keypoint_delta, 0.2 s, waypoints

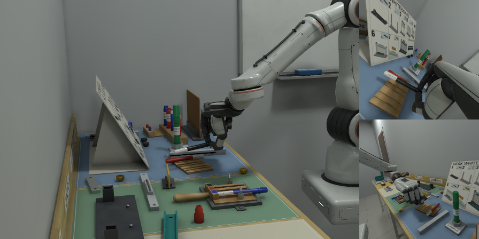R 88 421 1521, -11 97 23, -36 -26 90, 0, tips 24 51 154, 26 80 157, 9 62 95, -14 58 84, -30 58 76. Base. Camera 483, -1 21 98, 100 3 0

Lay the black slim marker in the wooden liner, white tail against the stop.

R515476471507502480508505481t501507497i501493497m500500496r499501496l500501497 B500500500
